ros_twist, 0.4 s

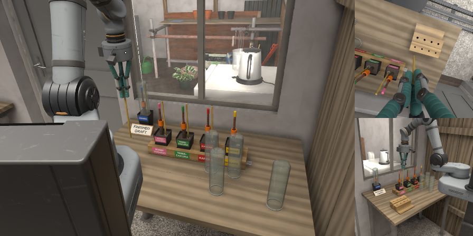R 526 42 350, 2 3 -100, -70 71 0, 6. Base. Camera -339 -234 723, 87 8 -48, 6 -100 -5

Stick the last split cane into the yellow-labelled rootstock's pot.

twist: {linear: {x: -0.024, y: -0.278, z: 0.057}, angular: {x: -0.02, y: 0.01, z: 0.00}}
gripper: {position: 0.006}
cmd_vel: {linear: {x: 0.000, y: 0.000}, angular: {z: 0.000}}
